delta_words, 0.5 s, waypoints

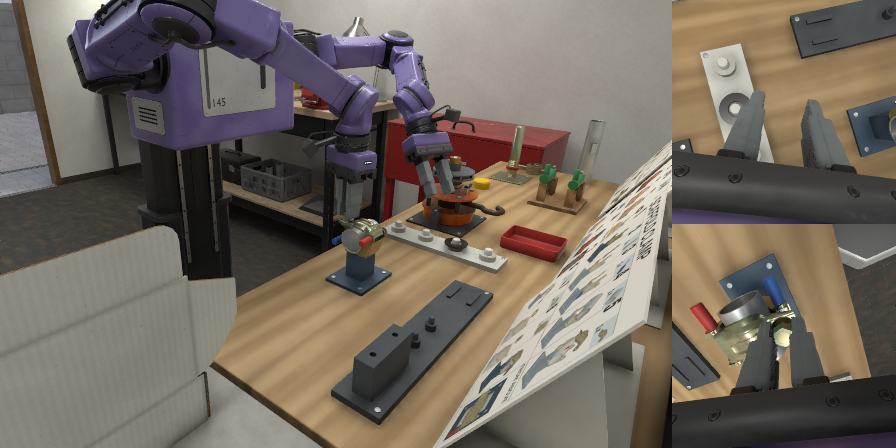R 36 318 824, 0 100 0, -61 0 79, 16. L 233 299 910, 26 81 -53, -89 0 -45, 36. Base. Camera 460, 1 39 92, 100 -4 0

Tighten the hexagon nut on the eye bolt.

R right 0 cw 69 close 16 L right 0 B500500500
